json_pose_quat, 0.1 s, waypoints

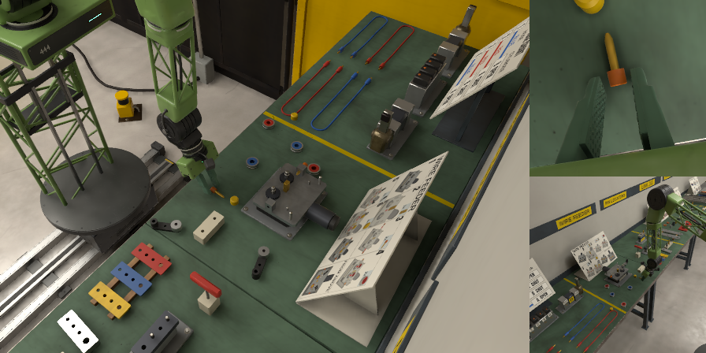R 780 -88 7, 38 -4 -93, -10 -99 0, 26. Base. Camera 1310 -700 1040, -32 55 -77, 86 51 1
{"arm": {"position": [0.780, -0.088, 0.007], "rotation": [0.010, 0.980, -0.049, 0.193], "gripper": 0.026}, "base": [0.000, 0.000, 0.000]}

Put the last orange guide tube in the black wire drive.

{"arm": {"position": [0.781, -0.089, 0.004], "rotation": [0.010, 0.979, -0.050, 0.196]}, "base": [0.000, 0.001, 0.000]}
